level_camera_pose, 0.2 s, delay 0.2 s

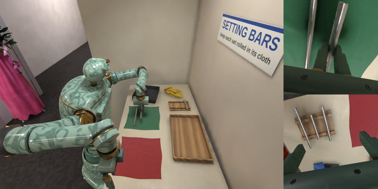R -132 538 277, 0 100 0, 5 0 100, 110. L -40 722 823, 0 100 0, 100 0 -7, 14. Base. Camera 786, -3 57 82, 100 5 0
R467634319500600500505500600110 L490680456500600500600500493014 B500500500

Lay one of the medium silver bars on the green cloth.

L484691454499600500600501493009
